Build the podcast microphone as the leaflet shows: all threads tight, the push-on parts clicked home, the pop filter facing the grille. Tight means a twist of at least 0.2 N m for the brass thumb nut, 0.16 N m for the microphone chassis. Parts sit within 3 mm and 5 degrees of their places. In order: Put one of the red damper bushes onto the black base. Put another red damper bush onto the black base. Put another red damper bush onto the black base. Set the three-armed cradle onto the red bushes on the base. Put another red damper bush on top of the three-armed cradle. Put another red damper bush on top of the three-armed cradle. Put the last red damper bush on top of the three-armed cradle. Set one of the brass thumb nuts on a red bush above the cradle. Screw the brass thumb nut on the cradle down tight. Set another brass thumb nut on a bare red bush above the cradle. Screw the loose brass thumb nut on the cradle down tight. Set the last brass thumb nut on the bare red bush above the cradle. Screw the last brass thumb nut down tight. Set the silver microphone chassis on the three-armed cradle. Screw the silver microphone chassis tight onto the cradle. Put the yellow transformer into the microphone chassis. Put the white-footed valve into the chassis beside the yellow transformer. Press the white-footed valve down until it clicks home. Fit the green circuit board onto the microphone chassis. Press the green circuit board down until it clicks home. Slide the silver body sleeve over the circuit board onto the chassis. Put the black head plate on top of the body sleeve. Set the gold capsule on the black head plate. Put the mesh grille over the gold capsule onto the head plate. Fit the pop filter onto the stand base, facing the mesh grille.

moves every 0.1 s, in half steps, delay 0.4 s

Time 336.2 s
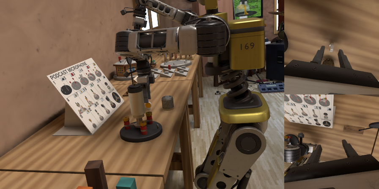C517 R486531603468595496488500599066e563512627 L495599555500600500524500597044e485520487

hold
hold
L500500500500498500460
L500500500500498500460
L500500500500500500471
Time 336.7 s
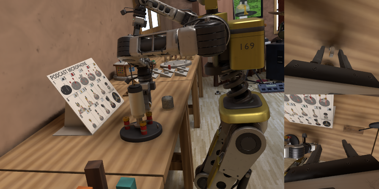C517 R486531603468595496488500599066e563512627 L495605555500600500524500597044e486525488

hold
hold
hold
L499470496500494500500
L497442489500486500500
R500498500 L496428472500474500500
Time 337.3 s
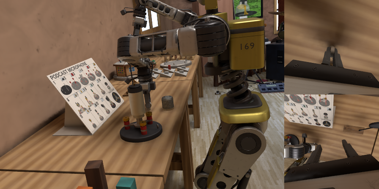C517 R486531603468595496488500599066e563512627 L495606555500600500524500597009e486525488

L494430457500466500500
L492432448501462498500
L490438441499462498500
L491442439498462499500
L491444437498462499500e488448440
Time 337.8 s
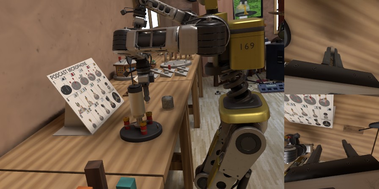C517 R486530603468595496488500599066e563512627 L494594551500600500510500600009e483519485

L489444436500462500500
L489446436500462500500
L491446437498462499500
L491446437498462499500
L489446436498462499500
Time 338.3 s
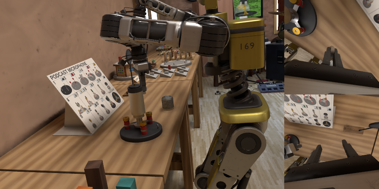C517 R486530603468595496488500599066e563512627 L492577535500600500474500597009e478505468

L489446438500462500500
L491446439500462500500
L491446439498462499500
L490448441498462499500
L492452441500462500500e525474436
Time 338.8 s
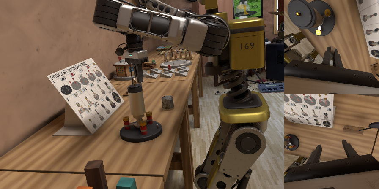C517 R486530603468595496488500599066e563512627 L489563518500600500442500582009e477495450

L491458443500462500500e526478439
L492466448499462498500e524486447
Re504492499 L493482454499462498500
L494500463500464500500
L497522476499472502500
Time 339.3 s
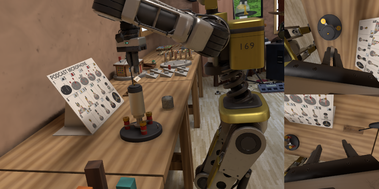C517 R486530603468595496488500599066e563512627 L487549502500600501417499556009e482488432

L499536489500482500500
L499528498
hold
L500502500
hold
